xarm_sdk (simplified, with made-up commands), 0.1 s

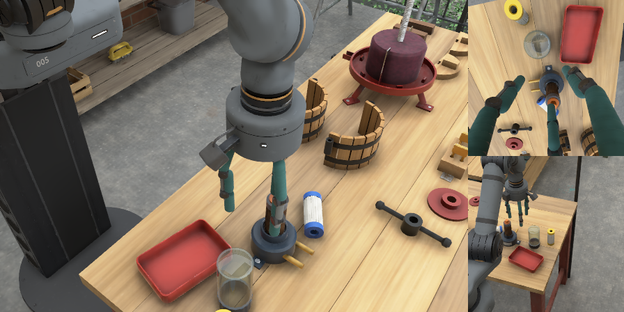R 617 11 936, 1 0 -100, -84 -54 0, 78. Base. Camera 863 -373 1465, -45 58 -68, 79 61 0
arm.set_servo_cartesian([616.7, 10.7, 936.5, -179.8, -0.4, -57.1])
arm.set_gripper_position(516)
base.move(0.0, 0.0, 0.0)

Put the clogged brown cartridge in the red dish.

arm.set_servo_cartesian([611.6, 54.8, 935.5, -179.9, -0.3, -57.1])
base.move(0.0, 0.1, 0.0)
